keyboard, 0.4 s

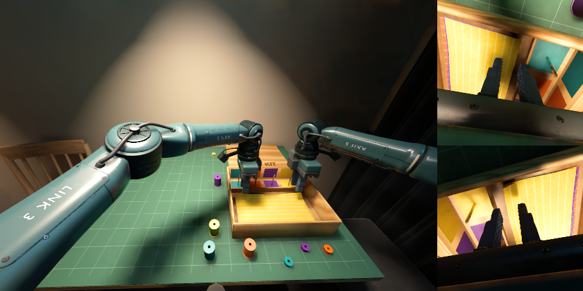R 283 395 377, 1 99 -11, 2 -11 -99, 24. L 93 397 372, 0 99 -12, -3 12 99, 24. Base. Head -1 31. Camera 1260, 0 52 86, 100 0 0

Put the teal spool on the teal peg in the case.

R> d1 r33 s4 i4 z10 L> r34 s4 i4 z11
